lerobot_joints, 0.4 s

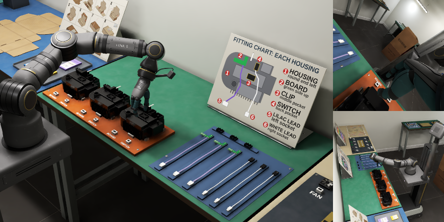R joints -24 73 -80 78 39 103 119, 420 -177 137, 1 -1 -100, -99 -13 -1, 21, tips 13 15 104, 13 63 105, 5 36 62. Torso joints 551. Base. Camera -513 -1287 1079, 58 61 -55, 72 -69 -1
{"j1.pos": -24.3, "j2.pos": 72.7, "j3.pos": -80.1, "j4.pos": 78.0, "j5.pos": 39.1, "j6.pos": 102.9, "j7.pos": 119.2, "grip.pos": 26, "thumb_x.pos": 12.8, "thumb_y.pos": 15.4, "thumb_z.pos": 104.3, "index_x.pos": 12.8, "index_y.pos": 62.6, "index_z.pos": 105.4, "middle_x.pos": 5.4, "middle_y.pos": 36.1, "middle_z.pos": 62.0, "t1.pos": 551.4, "forward.pos": 0.0, "left.pos": 0.0, "turn_left.pos": 0.0}

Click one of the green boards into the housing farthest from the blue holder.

{"j1.pos": -24.6, "j2.pos": 72.7, "j3.pos": -80.1, "j4.pos": 78.0, "j5.pos": 39.2, "j6.pos": 103.0, "j7.pos": 119.5, "grip.pos": 26, "thumb_x.pos": 12.8, "thumb_y.pos": 15.9, "thumb_z.pos": 104.2, "index_x.pos": 12.7, "index_y.pos": 62.8, "index_z.pos": 105.4, "middle_x.pos": 5.4, "middle_y.pos": 36.6, "middle_z.pos": 61.5, "t1.pos": 551.4, "forward.pos": -28.2, "left.pos": -47.8, "turn_left.pos": 0.0}
